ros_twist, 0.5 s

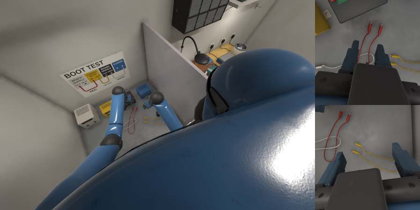R 419 -195 252, 41 0 -91, 0 -100 0, 94. L 573 -64 164, 15 -9 -98, -55 -83 0, 34. Base. Camera 85 -37 938, 38 -26 -89, -56 -83 0

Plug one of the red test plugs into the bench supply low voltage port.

right_twist: {linear: {x: 0.000, y: 0.000, z: 0.000}, angular: {x: 0.01, y: 0.00, z: 0.00}}
right_gripper: {position: 0.094}
left_twist: {linear: {x: 0.000, y: 0.000, z: 0.000}, angular: {x: 0.00, y: 0.00, z: 0.00}}
left_gripper: {position: 0.034}
cmd_vel: {linear: {x: 0.004, y: -0.002}, angular: {z: -0.026}}
